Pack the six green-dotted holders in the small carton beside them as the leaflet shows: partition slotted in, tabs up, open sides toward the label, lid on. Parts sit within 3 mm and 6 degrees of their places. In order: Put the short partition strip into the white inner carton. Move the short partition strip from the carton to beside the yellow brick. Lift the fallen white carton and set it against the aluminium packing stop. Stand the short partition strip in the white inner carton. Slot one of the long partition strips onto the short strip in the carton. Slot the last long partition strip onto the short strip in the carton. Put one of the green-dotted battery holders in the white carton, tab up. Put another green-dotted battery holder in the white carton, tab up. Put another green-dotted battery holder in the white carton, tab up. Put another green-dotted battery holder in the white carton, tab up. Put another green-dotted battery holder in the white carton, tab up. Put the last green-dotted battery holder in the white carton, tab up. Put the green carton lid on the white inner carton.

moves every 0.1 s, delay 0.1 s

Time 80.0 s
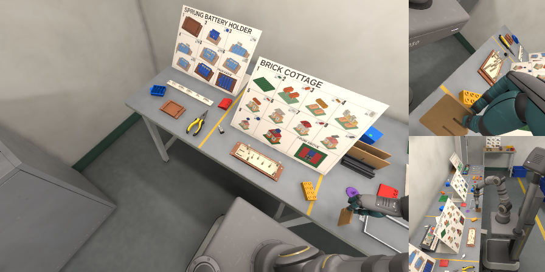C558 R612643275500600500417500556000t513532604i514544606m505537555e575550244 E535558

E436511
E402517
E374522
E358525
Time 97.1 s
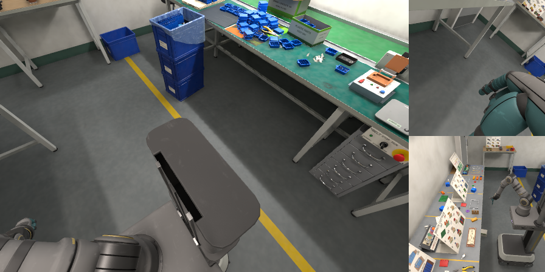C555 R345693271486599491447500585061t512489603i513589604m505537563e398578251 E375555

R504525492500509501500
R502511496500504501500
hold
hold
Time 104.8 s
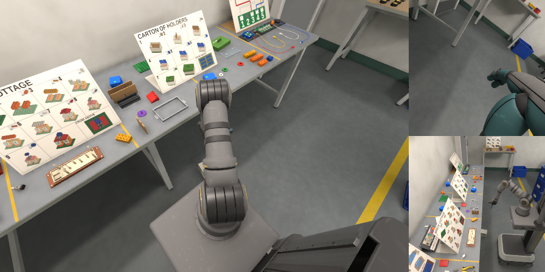C555 R522702391491598515587500550081t513469589i518612589m504610591e507583341 E460555

R500507500e503507500
R500510500e502511500
R500514500e500514500
R500518500e500518500
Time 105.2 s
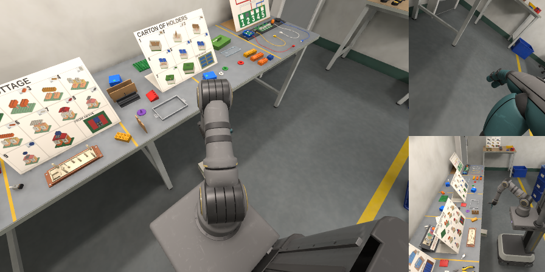C555 R522703391492598515587500550081t513469589i518610590m504610591e508583342 E460555

R500523501e500523500
R500526501e500526500
R500529500e500529501
R500530500e500530502
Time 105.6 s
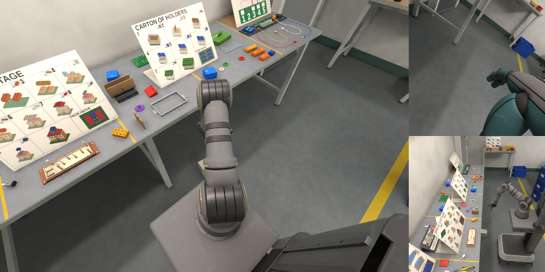C555 R522703391491598515587500550081t513469589i518610590m504610591e508584342 E460555

R500529500e500529502
R500526500e500526501
R500524500e500524500
R500523500e500523499
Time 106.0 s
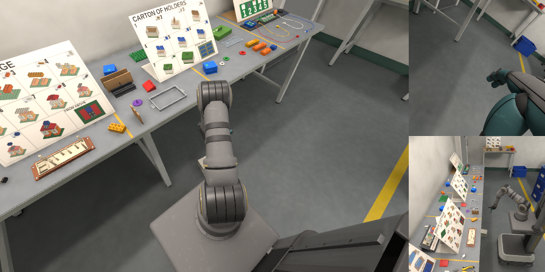C555 R522704391492598515587500550081t513469589i518610590m504610591e508585342 E460555

R500525500e500525500
R500524500e500525500
R500524500e500524500
R500524500e500524500
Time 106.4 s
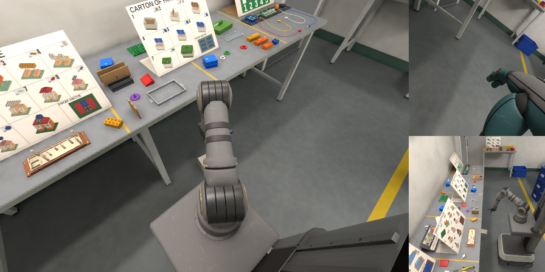C555 R522704391492598515587500550081t513469589i518610590m504610591e508585342 E460555

R500524500e500524500
R499524500e500524500
R499523500e500524500
R500523500e500524500
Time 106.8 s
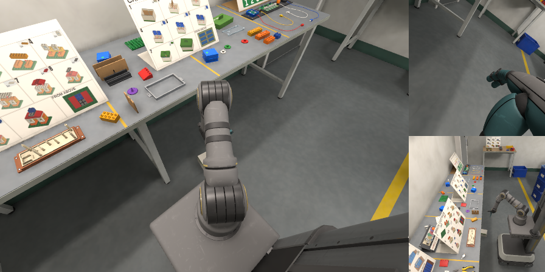C555 R522704391491598515587500550081t513469589i518610590m504610591e508584342 E460555

R500523500e500524500
R500524500e500524500
R500524500e500524500
R500524500e500524500
